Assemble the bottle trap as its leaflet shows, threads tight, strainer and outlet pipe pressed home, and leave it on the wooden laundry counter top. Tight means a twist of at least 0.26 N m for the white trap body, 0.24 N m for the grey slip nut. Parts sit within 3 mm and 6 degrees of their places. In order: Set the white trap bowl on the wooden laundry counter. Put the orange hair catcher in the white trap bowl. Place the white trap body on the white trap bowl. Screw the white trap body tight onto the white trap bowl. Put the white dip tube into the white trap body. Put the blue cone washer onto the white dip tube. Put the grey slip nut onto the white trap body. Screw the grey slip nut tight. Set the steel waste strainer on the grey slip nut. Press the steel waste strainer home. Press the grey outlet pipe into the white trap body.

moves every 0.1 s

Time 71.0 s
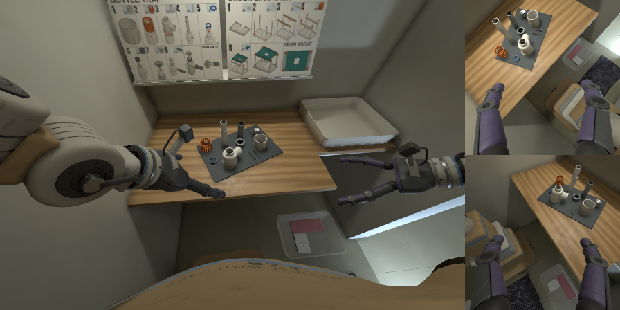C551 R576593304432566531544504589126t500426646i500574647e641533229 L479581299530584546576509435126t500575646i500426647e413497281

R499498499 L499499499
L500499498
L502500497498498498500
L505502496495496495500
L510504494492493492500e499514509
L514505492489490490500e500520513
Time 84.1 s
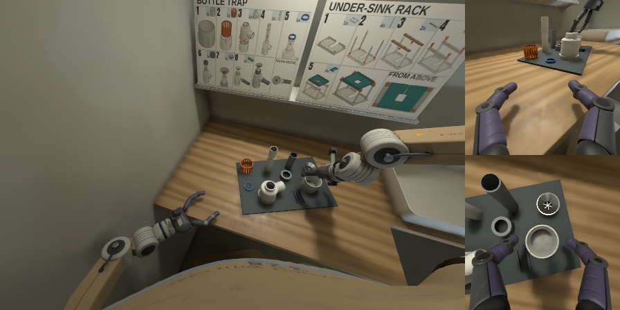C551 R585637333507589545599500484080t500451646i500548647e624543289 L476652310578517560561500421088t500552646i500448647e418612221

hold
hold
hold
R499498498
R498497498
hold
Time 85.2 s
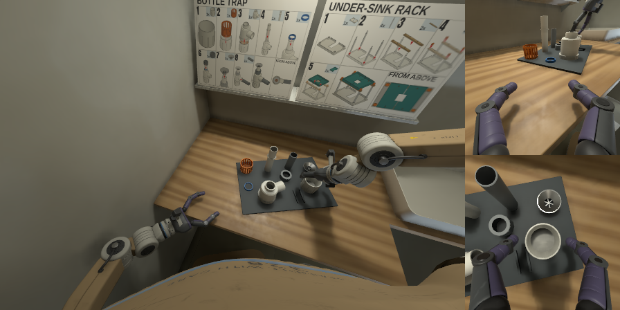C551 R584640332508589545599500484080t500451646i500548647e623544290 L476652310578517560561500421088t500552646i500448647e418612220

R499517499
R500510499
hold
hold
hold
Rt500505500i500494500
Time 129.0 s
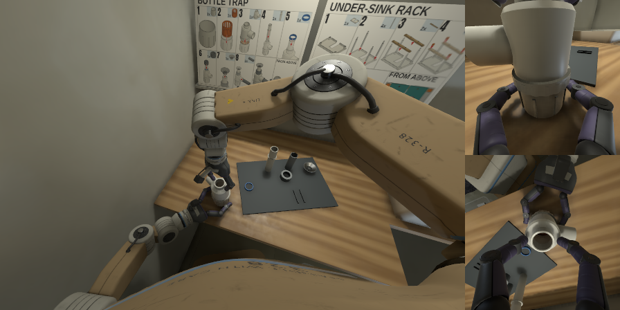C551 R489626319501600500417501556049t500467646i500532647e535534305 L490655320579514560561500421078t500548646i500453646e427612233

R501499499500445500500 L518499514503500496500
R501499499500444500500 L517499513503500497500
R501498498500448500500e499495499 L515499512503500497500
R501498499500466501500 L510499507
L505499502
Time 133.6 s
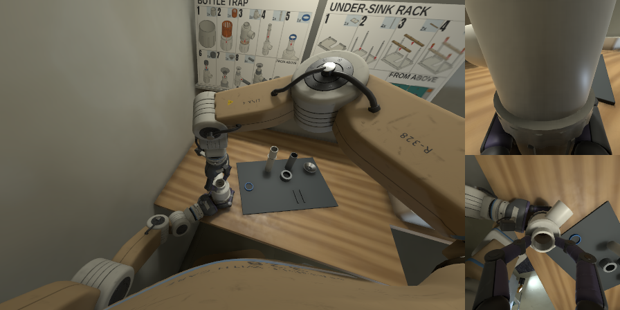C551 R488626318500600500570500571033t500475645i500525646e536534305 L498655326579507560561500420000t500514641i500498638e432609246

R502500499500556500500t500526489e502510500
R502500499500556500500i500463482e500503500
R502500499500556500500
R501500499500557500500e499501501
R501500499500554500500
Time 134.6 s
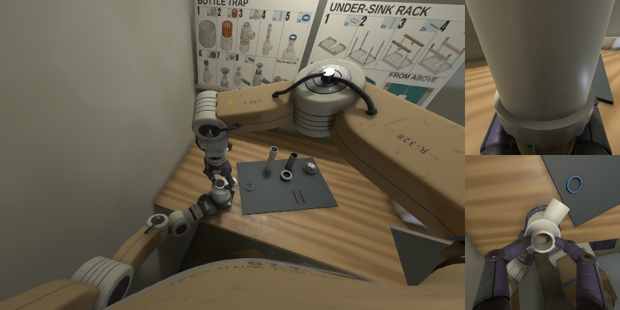C551 R489626319500600500588500452033t500475645i500525646e536536305 L498655326580507559559500420000t500514641i500498639e431609247

Rt500521492i500471488
Rt500507498i500489497
R501499499t500499500i500501500 Lt500482491i500515494
Rt500497500i500503500
Rt500496500i500504500
hold
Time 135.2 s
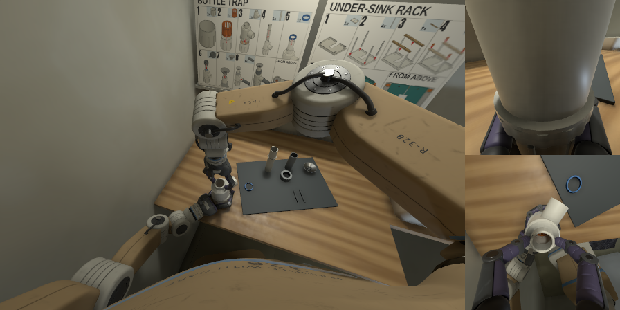C551 R489626319500600500588500452039t500472646i500527646e536536305 L498655326580507560560500420000t500514640i500497639e431609246

hold
Rt500499500i500502500
Rt500499500
Rt500498500
R501496499
R501487498503496500500
R504478500506493499500e502480499
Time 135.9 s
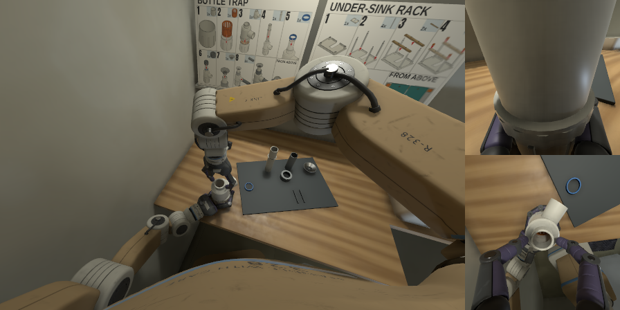C551 R489623318500600503589501454046t500468645i500531646e536535305 L498655326579507560561500420000t500514640i500497639e431609246

R514476507508490499500e511473502 Lt500482491i500514495
R527480515508489499500
R539486523509488499500
R543493526510487498500
R546496527511485498500 Li500516493
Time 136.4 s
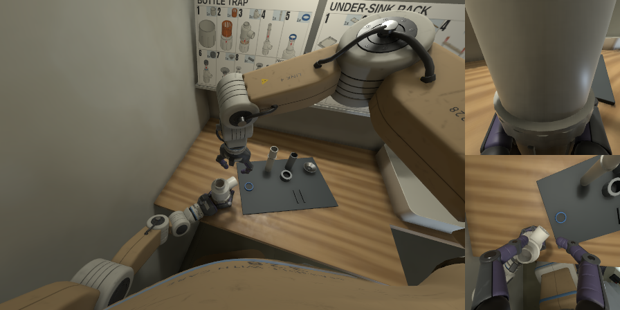C551 R504616329501598519597504474046t500468645i500531646e549524309 L498655326579507560561500420001t500514640i500496640e431609246

R546497527512484498500
R545497527512485498500
R545497527512485498500
R545497527511485498500 Li500515494
R545497527511486498500
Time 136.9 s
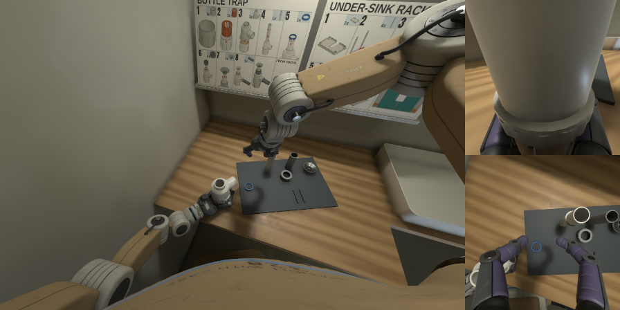C551 R525615343496593536600504500046t500468645i500531646e572521311 L498655326579507560561500420001t500514640i500497639e431609246

R543498526510488498500
R539497524509489499500
R532497520509489499500
R523497513508491499500e532510493
R511498506505494499500
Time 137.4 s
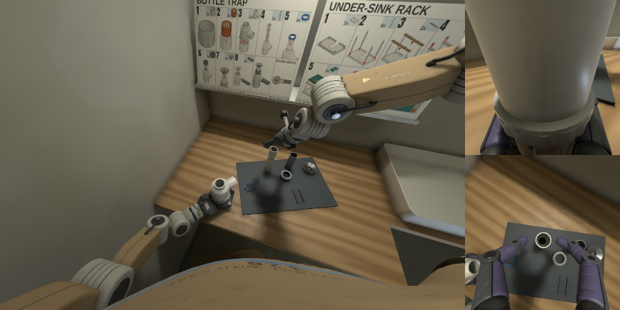C551 R543615355489586550598500521046t500468645i500531646e593523307 L498655326579507560561500420001t500514640i500497640e431609246

hold
R500499499
Lt500481490i500514495
R499500499
R498508499t500504500i500493499
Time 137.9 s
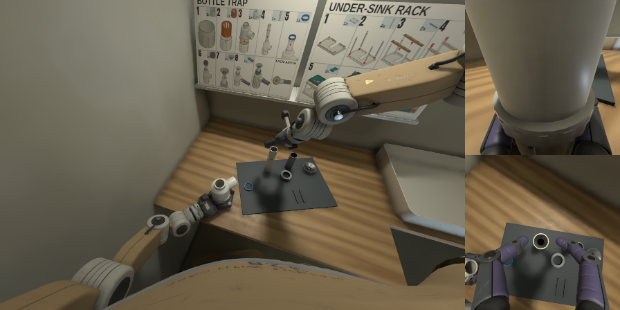C551 R543615355489586550598500522046t500468645i500531646e595524307 L498655326579507560561500420001t500514640i500496640e431609246

R497517499t500502500i500499500
R498521499t500506499i500491498
R499519499t500500501i500502501
R500511498t500499501
R499503498
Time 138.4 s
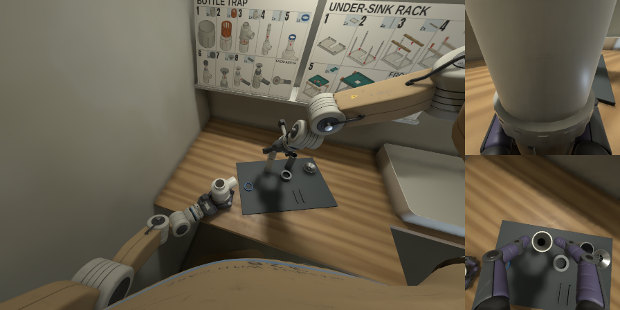C551 R543624355489586550598500522041t500471646i500528646e593530309 L498655326579507560561500420001t500514640i500496640e431609246

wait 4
R499498499
R498498498
hold
R498498499
R499498499
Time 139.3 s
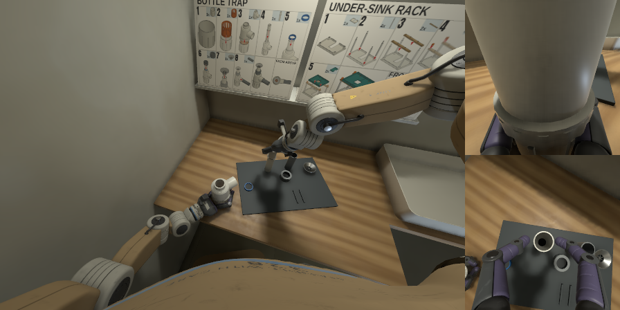C551 R542624355489586550598500522042t500470646i500529647e593530309 L498655326579507560561500420001t500514640i500496640e431609246

hold
Rt500511500i500489500
Rt500508498i500490497
Rt500503500i500497500
Rt500504499i500495499
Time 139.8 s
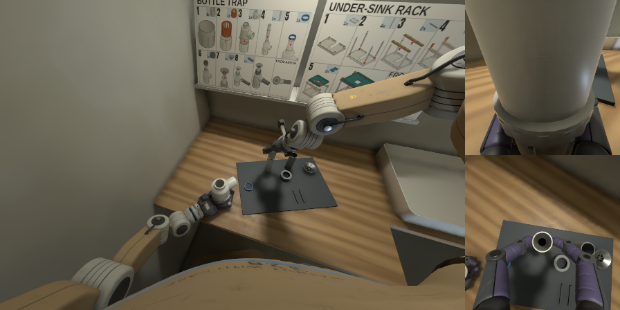C551 R542624355489586550598500522030t500476646i500523646e593530309 L498655326579507560561500420001t500514640i500496640e431609246

Rt500517494i500478492
Rt500528488i500462481
R499493499t500531485i500457475
R499482499
R496469497500499500500t500528486i500458477
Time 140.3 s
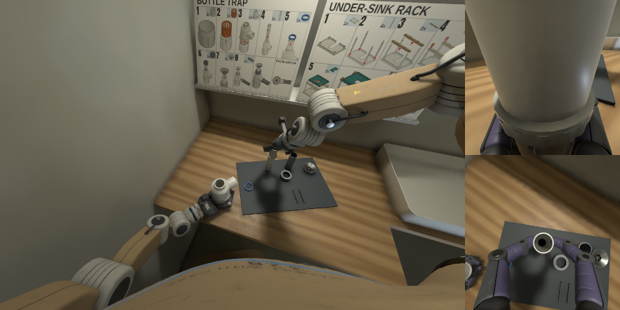C551 R542620355489586550598500522024t500481645i500521646e593529308 L498655326579507560561500420001t500514640i500496640e431609246

R490460492500498500500t500527487i500460478
R480458484500496500500t500526487i500461479
R468464477500494500500t500526488
R459469472500492499500i500462480
R456473470500490499500t500525488e469477500
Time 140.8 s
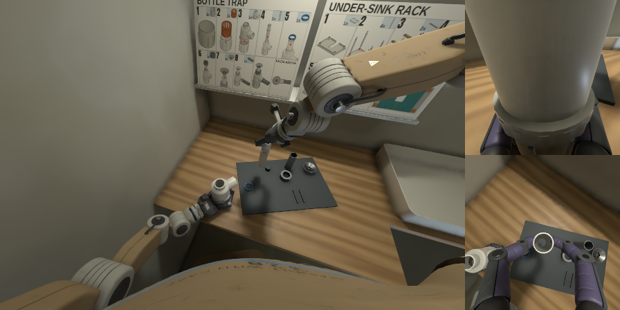C551 R528602346484585549595500532024t500480645i500521646e588516307 L498655326579507560561500420001t500514640i500496640e431609246

R456473469500487500500e471477497
R457473469499485500500
R457472469499484500500
R458473470500483500500
R458473470500484500500
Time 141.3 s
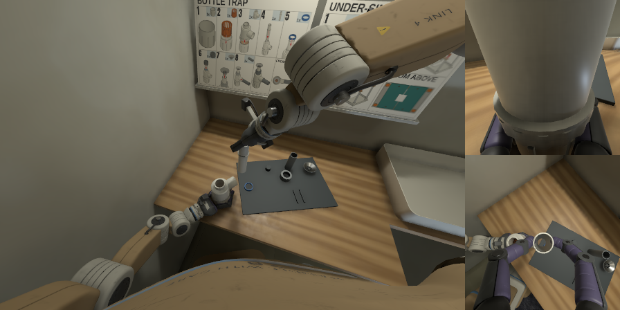C551 R506589330472586543583499556024t500480645i500521646e575505305 L498655326579507560561500420001t500514640i500496640e431609246

R457473469500485500500
R459479471499487500500
R463491473499490500500
R473504480500492500500
R487515490500494501500
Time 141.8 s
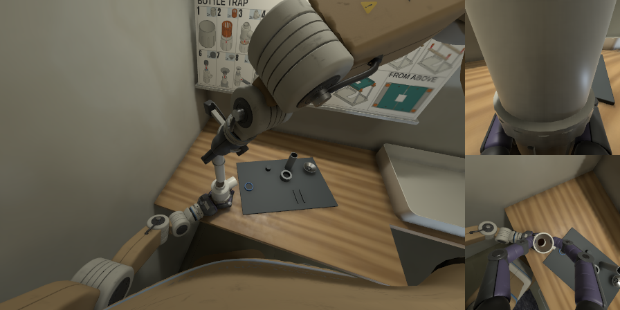C551 R489584319465586537572499570024t500480645i500521646e562501302 L498655326579507560561500420001t500514640i500496640e431609246

R497517496500496501500
R502510499
hold
hold
R500499498
R500501499
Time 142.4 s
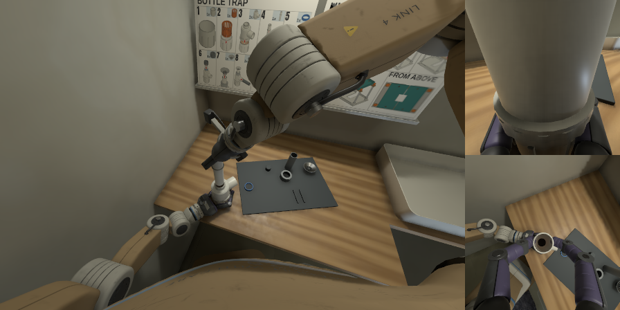C551 R489588318463586536569499572024t500480645i500521646e561504304 L498655326579507560561500420001t500514640i500496640e431609246

R499505500499500499500e498502501
R498509501
R499511500
R500515499
R501522498
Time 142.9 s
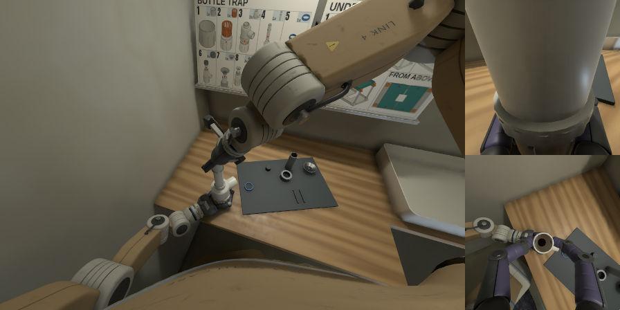C551 R488594318464586535569499572024t500480645i500521646e559507305 L498655326579507560561500420001t500514640i500496640e431609246

R501527498
R501529499
R500530499
R500530499
R500527498
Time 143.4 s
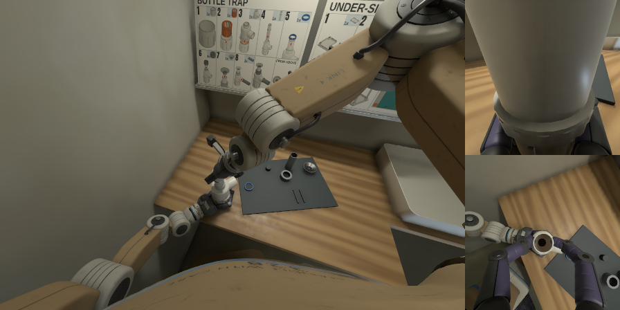C551 R488608318464587535569499572024t500480645i500521646e555518309 L498655326579507560561500420001t500514640i500496640e431609246

R501521498
R501514499
R501505499
hold
hold
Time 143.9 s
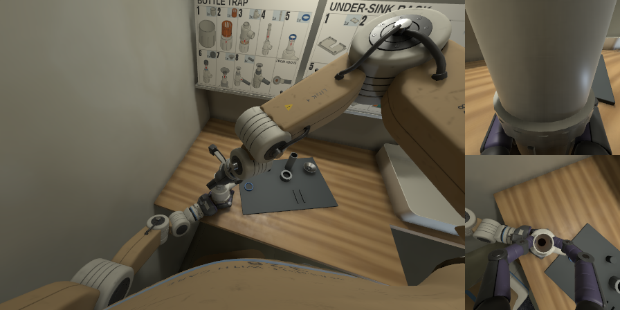C551 R488616318464586535569500572024t500480645i500521646e555524310 L498655326579507560561500420001t500514640i500496640e431609246

hold
hold
hold
R501499499
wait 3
Rt500520492i500468485
Rt500507500i500483496
Rt500480507i500510505
Rt500459504i500537504
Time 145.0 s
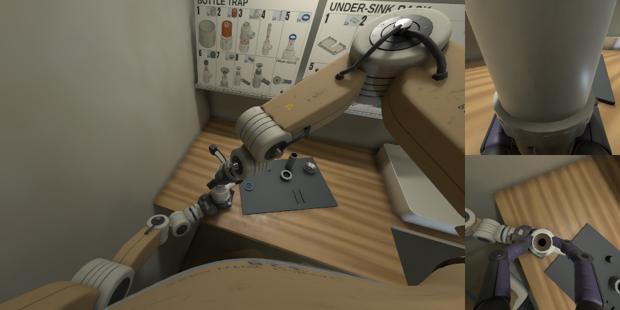C551 R488616318464586535569500572026t500478647i500521646e555524310 L498655326579507560561500420001t500514640i500496640e431609246

Rt500453499i500545502
R501499499t500467495i500537497
Rt500484495i500524495
Rt500493497
Lt500480489i500514495
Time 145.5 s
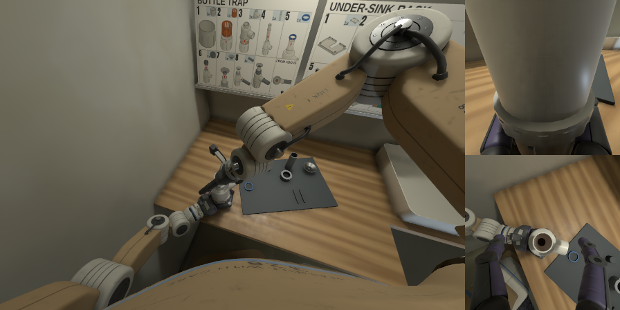C551 R488616318464586535569499572126t500426646i500572647e555524310 L498655326579507560561500420001t500514640i500496640e431609246

hold
R500494499t500511501i500490500
R500483499t500514500i500488500
R503471500500501500500t500512500i500489500
R509462502498504500500t500507499i500490499e511469492
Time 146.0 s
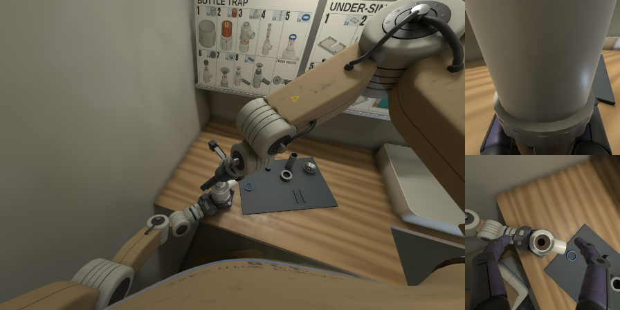C551 R489610318464586535569500572107t500438646i500562647e556519309 L498655326579507560561500420001t500514640i500496641e431609246

R520465507497507499500t500505500i500490500e520471493
R534479514495510499500t500505500i500489500
R544496520494513499500t500506500i500489500
R548505522492517498500t500507500i500489497
R545513520490521498500t500508500i500489492
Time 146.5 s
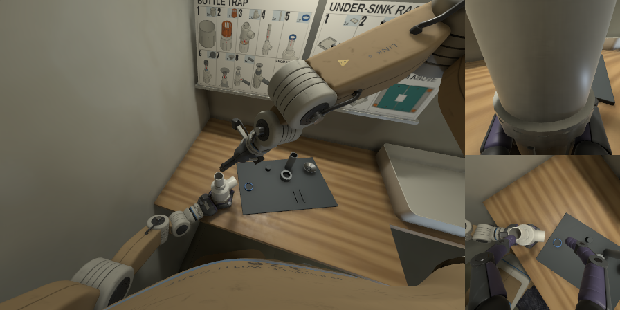C551 R503602325471589534580504560085t500446646i500547647e572512308 L498655326579507560561500420001t500514640i500496641e431609246

R537523516488525498500t500508500i500487485
R527533512487528497500t500508497i500496494
R515539507487530496500t500508493i500497493
R505542503487530496500t500508490i500498496
R501543501487529497500
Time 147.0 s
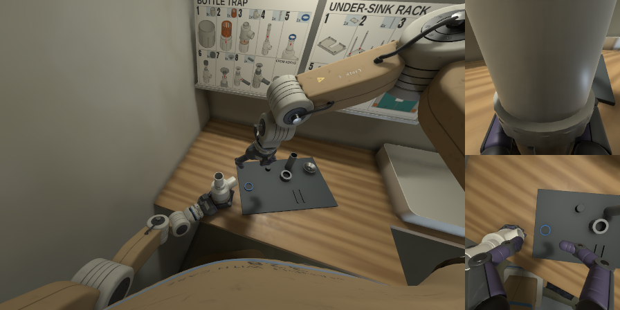C551 R518620332490597521599508510055t500461639i500533633e571524312 L498655326579507560561500420001t500514640i500496641e431609246

R499543500488527498500t500503495
R500544500489524498500t500502497
R500544499491521498500t500502496
R500542499494516499500t500503498i500499500
R500539499495512499500t500503502i500494498
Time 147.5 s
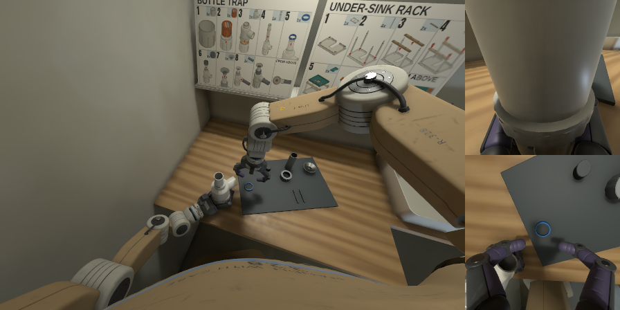C551 R518643332499600504595502469049t500466632i500532631e561543313 L498655326579507560561500420001t500514640i500496641e431609246

R500531500497509499500t500501500i500501500
R500520499498506500500t500500498i500502500
hold
R500501499 L500498499
Rt500500499
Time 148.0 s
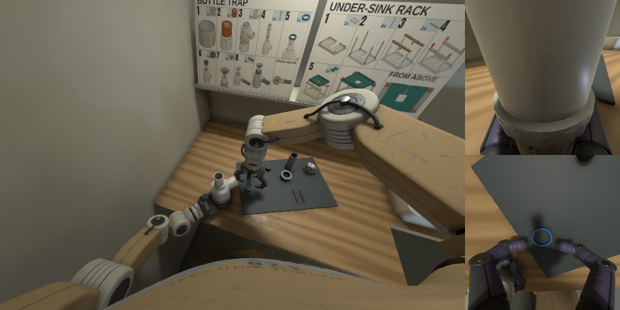C551 R518653332500600499592500460048t500467631i500532631e557551311 L498655326579507560561500420001t500514640i500496641e431609246

hold
R501502499
R500509499
R500514498
R499515498
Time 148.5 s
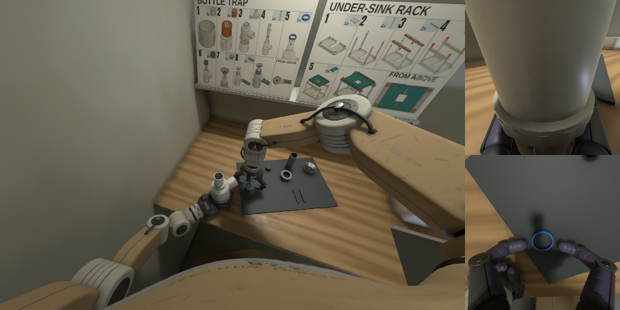C551 R518656332500600500592500460049t500467631i500532631e556553311 L498655326579507560561500420001t500514640i500496641e431609246

R500512499
hold
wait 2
Ri500500501
R500499500
hold
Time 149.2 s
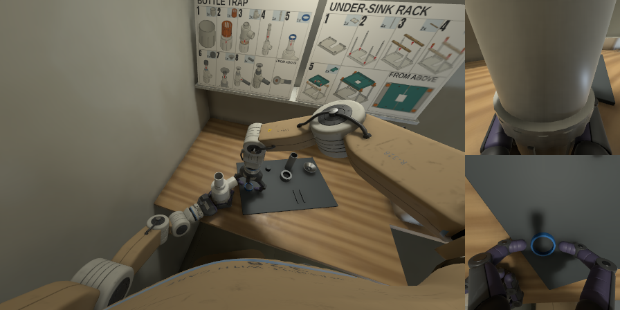C551 R518660332500600500592500460049t500467631i500533631e555556310 L498655326579507560561500420001t500514640i500496641e431609246

R500499500
hold
hold
Rt500504500i500495500
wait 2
Rt500507499i500494499
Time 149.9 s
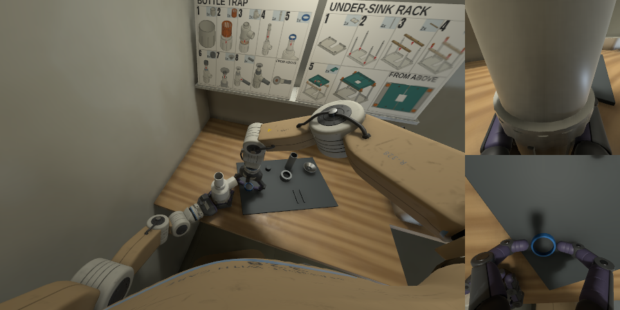C551 R518660333500600500592500460042t500471631i500529631e554556310 L498655326579507560561500420001t500514640i500496641e431609246

hold
Ri500495500
Rt500499500i500498500
Rt500500499i500495498
R500498499t500501499i500495498
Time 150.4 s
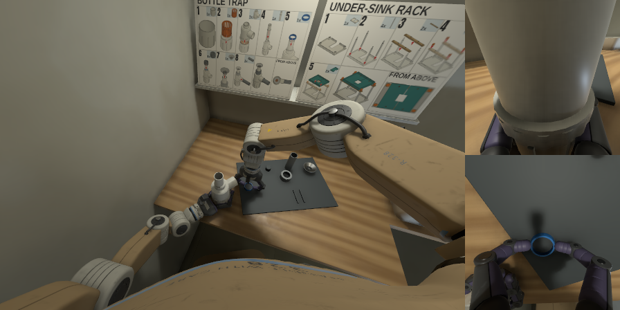C551 R518660332500600500592500460035t500474630i500526631e555556310 L498655326579507560561500420001t500514640i500496641e431609246

R500493499t500503499i500495498
R501486499500499500500t500504499
R501475498500495500500
R501465498500490500500i500495499
R500454499500486500500e505464506
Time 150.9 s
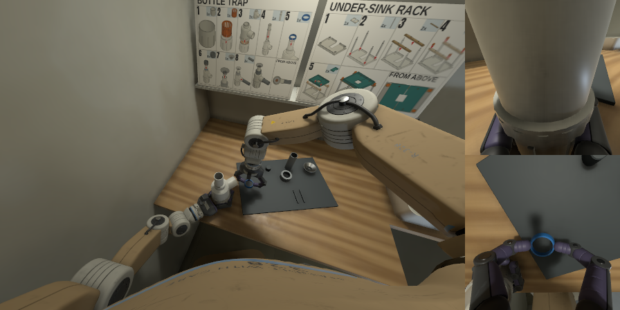C551 R518651332500600500594500467034t500475630i500525630e557549312 L498655326579507560561500420001t500514640i500496641e431609246

R500448499500484499500e504458502 Lt500481490i500516494
R501445499500483499500
R500446498499483500500
R500446498499482500500
R496446497499481499500
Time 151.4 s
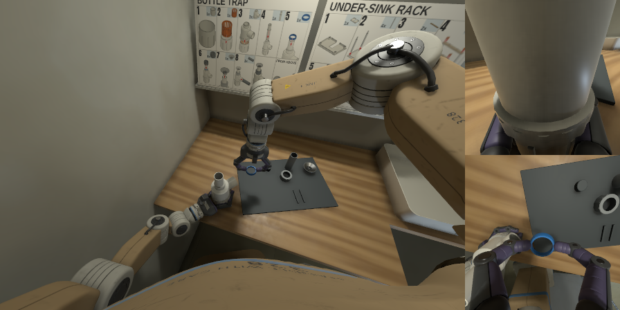C551 R518624332500600501600500496034t500474630i500525630e561528312 L498655326579507560561500420002t500514640i500496641e431609246

R485450492499480499500
R472458485499480499500
R460473479499481499500
R451486475500481500500
R449496475500483500500
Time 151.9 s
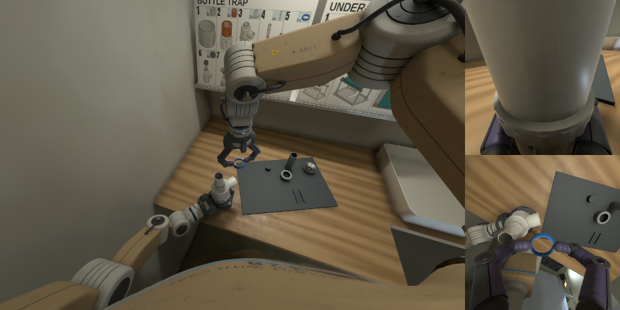C551 R502607325501600500595499530034t500474630i500525630e549516306 L498655326579507560561500420002t500514640i500496641e431609246

R452501476500484500500
R468510483500485500500
R486517491500487501500
R498514497500492501500
hold
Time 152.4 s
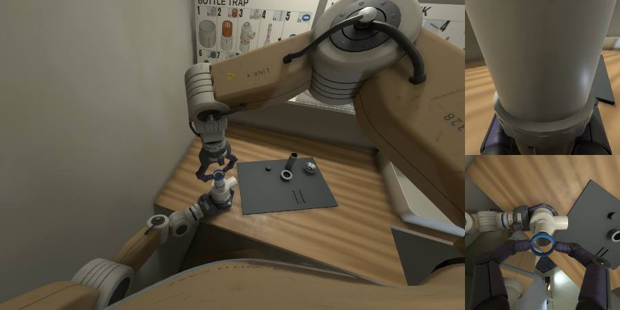C551 R488612318501600500586499552034t500474630i500525630e536519302 L498655326579507560561500420002t500514640i500496641e431609246

hold
hold
R500501499503500501500
R499504499505500501500
R500508499
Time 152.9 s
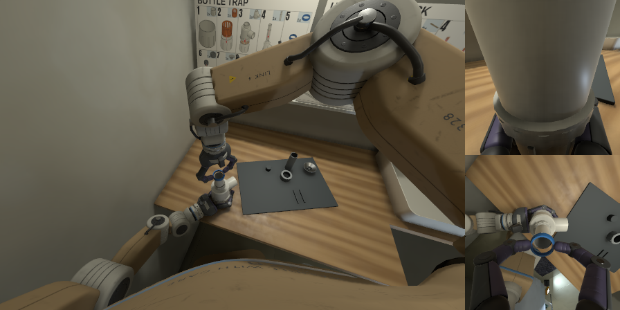C551 R488613318500600504585498552034t500474630i500525630e536520302 L498655326579507560561500420002t500514640i500496641e431609246

R501511500
R501517500
R501524500
R501523500e498522504
R501517500e500520504
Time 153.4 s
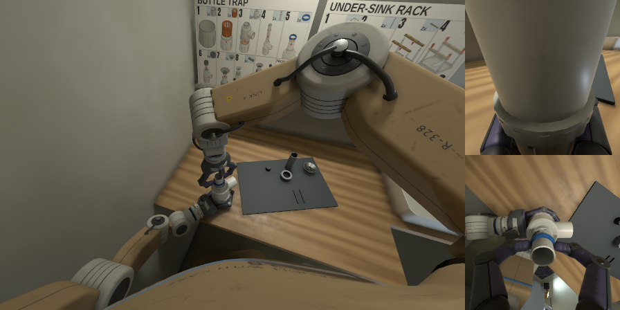C551 R488622319500600504585498552034t500474630i500525630e535527303 L498655326579507560561500420002t500514640i500496641e431609246

R501508500e500511502
R501502499
hold
R501499498501500500500
hold
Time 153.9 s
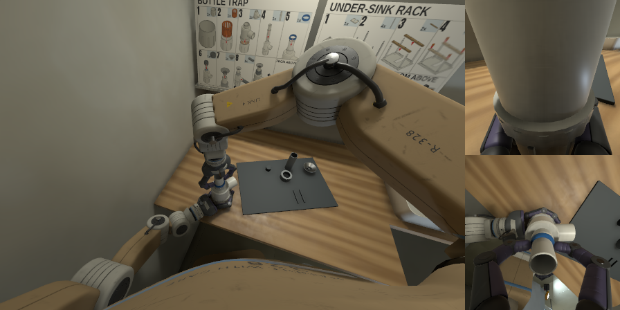C551 R488625319500600505585498552034t500475630i500525630e535530304 L498655326579507560561500420002t500514640i500496641e431609246

hold
Ri500496499
Rt500499504i500502505
Rt500486513i500518515
Rt500466517i500537517
